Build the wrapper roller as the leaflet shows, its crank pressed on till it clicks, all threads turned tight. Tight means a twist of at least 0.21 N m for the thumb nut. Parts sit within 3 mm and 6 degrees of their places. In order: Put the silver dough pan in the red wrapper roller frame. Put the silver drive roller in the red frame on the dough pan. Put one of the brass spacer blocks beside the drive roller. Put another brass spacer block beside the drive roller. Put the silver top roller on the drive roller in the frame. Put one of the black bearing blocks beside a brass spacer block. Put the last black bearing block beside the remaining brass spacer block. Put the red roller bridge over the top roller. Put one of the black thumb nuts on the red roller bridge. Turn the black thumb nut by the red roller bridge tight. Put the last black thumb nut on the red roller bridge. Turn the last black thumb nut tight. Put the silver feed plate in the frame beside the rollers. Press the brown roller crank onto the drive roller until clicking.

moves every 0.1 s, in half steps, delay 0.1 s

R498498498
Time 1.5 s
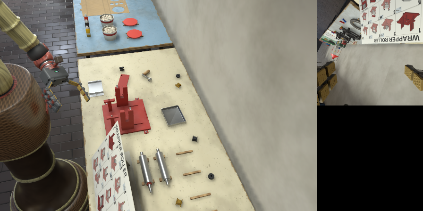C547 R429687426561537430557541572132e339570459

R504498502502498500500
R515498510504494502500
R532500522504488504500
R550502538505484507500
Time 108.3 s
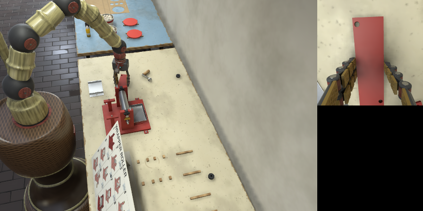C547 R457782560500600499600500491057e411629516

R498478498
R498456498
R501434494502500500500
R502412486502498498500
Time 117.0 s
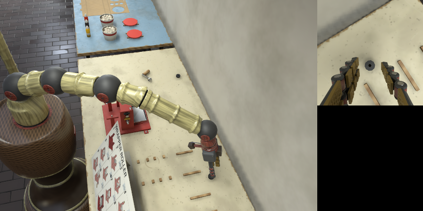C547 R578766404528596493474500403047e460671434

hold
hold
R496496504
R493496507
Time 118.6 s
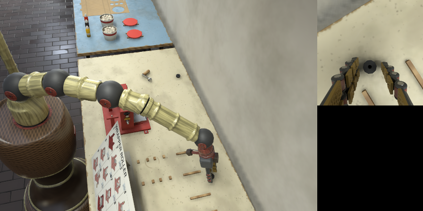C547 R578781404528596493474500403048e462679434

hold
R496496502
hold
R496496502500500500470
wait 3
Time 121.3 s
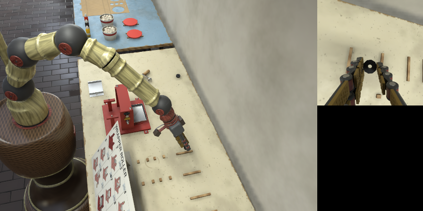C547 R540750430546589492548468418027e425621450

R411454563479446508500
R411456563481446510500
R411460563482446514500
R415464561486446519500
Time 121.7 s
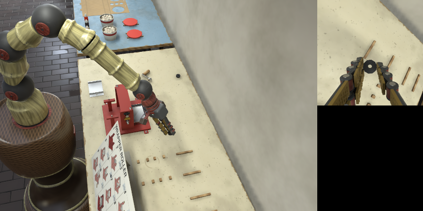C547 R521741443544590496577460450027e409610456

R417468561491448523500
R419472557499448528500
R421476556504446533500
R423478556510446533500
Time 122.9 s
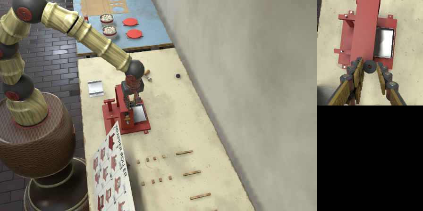C547 R478732473488596526591500541027e402604459

hold
hold
hold
hold
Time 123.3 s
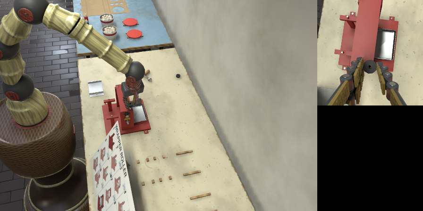C547 R478733473488596527591500541027e402605459

R500498498
hold
R500496498
hold
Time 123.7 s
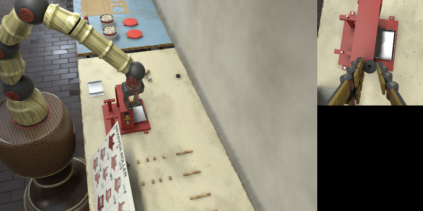C547 R479733473488595527591500541027e402605459

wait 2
R496498500
R496502498
R496504498
R496506498
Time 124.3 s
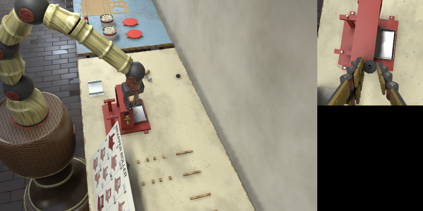C547 R478734473488596527591500541027e402605459

R496506498
R498506500
R498506500
R498506500
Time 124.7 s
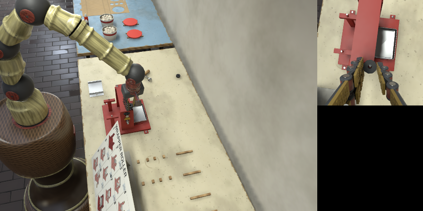C547 R478735473488595527591500541027e403606459

R498506500
R498506500
R498496500
hold
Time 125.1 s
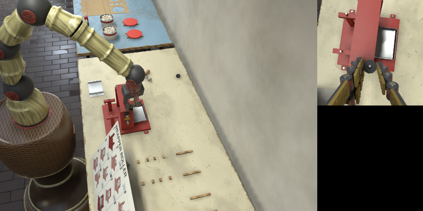C547 R478737473488595527591500541027e404606459

hold
hold
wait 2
R496498498500510500500
R496498498500522500500
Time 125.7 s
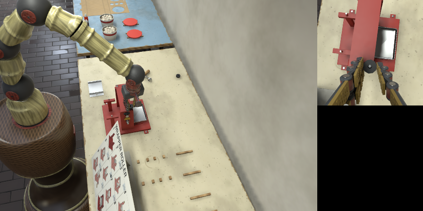C547 R478737473488595527592500540027e403606459

R496498498500532500500
R496498498500538500500
R496498498500542500500
R496498500500544500500
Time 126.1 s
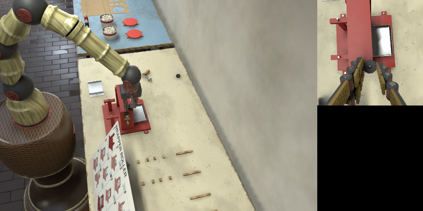C547 R478737473495595529599500516027e399604458

R494498499500548500500
R494498499500552500500
R494498499500554500500
R496498500500556500500
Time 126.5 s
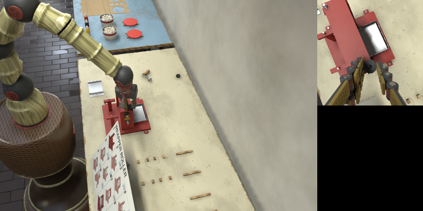C547 R477737473507595529598500478027e393602459

R496498500500560502500
R496498502500564502500
R496498502500570500500
R496498502500572502500
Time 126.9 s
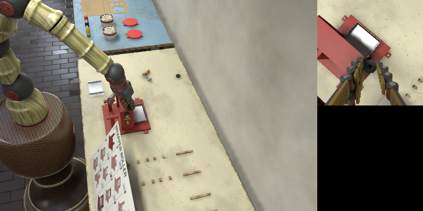C547 R477737473519596522577500436027e386599461

R496498502500570502500
R496498502502568500500
R496500502502564500500
R498498502502560500500
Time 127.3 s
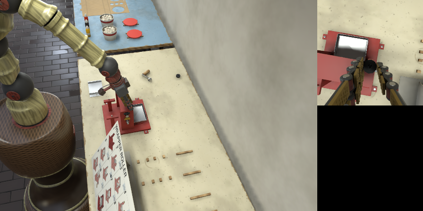C547 R476737473527596509534499406027e382597464

R498500502502558500500
R498500502502558498500
R498498502502558498500
R500498502502562500500
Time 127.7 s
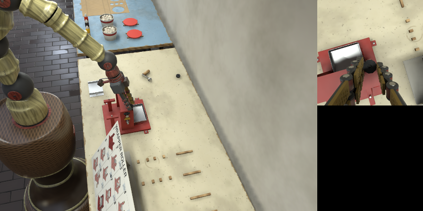C547 R476737474529596496490499401027e382597466

R500498502502568500500
R500500502502574500500
R500500502502576500500
R502500500502578498500
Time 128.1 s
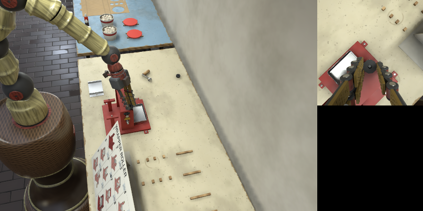C547 R476737475523596482441498419027e387600470

R502500500502578498500
R502498500500578498500
R502498500500578498500
R502498498500576498500
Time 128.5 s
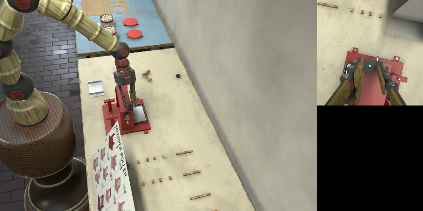C547 R477737475509595472406498466027e395603473

R502498498500568498500
R500496498500558498500
R500494498500546498500
R500492498500532498500
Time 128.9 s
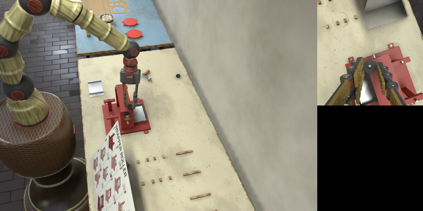C547 R478737475495595471401499513027e402606474

hold
R498490498500504500500
hold
hold
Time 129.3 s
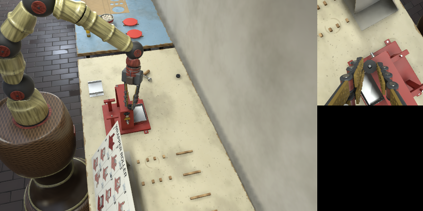C547 R478737475492595471403499523027e402606474

R498496498
hold
hold
hold
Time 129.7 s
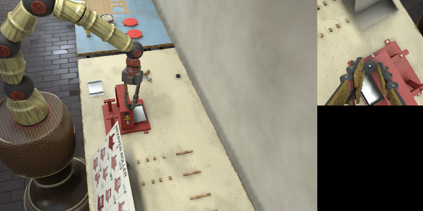C547 R478737475492595471403499523027e403606474

R498498498
hold
hold
hold
R498498498500500500511
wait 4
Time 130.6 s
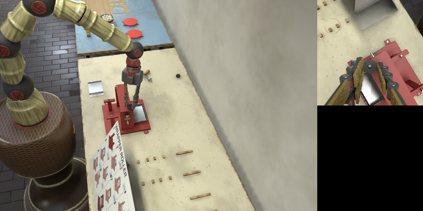C547 R478737475492595471403499523034e403606474

hold
R498496498500498500500
R496494498502474498500
R494492497504444498500
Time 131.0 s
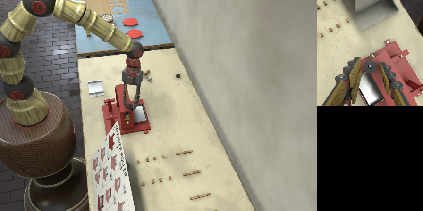C547 R478737475494596471401499516038e401606474

R492492495508418499500
R494496495512404501500
R497500494513406506500
R499500494513414507500
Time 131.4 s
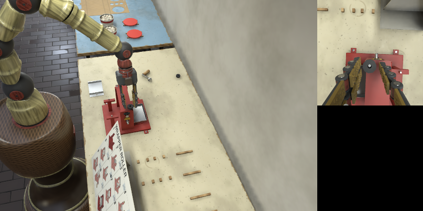C547 R477736475510598481413499451038e392601470

R501500494513418509500
R501500494511418511500
R499500494508416515500
R500498496506410515500
